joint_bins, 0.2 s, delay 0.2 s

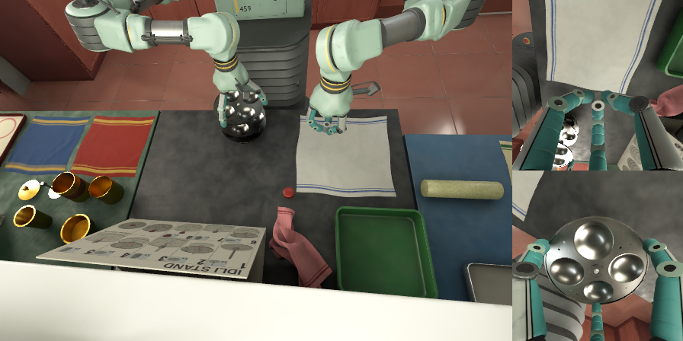R joints 103 23 -98 120 -111 98 -29, 384 -54 134, -1 0 -100, 9 -100 0, 142, tips 0 -82 146, 70 38 146, -70 39 146. L joints 101 40 -91 103 -119 115 65, 493 199 171, 1 0 -100, 76 65 0, 12, tips 0 15 147, 12 -7 146, -11 -6 146. Torso joints 256. Base. Camera 905 123 751, -43 -14 -89, -9 99 -12

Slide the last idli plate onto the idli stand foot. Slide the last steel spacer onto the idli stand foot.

123 128 124 129 122 124 131 234 128 128 128 128 128 128 128 128 128 128 128 128 128 128 128 128 0 128 127 127 128 129 128 128 128 129 128 128 128 128
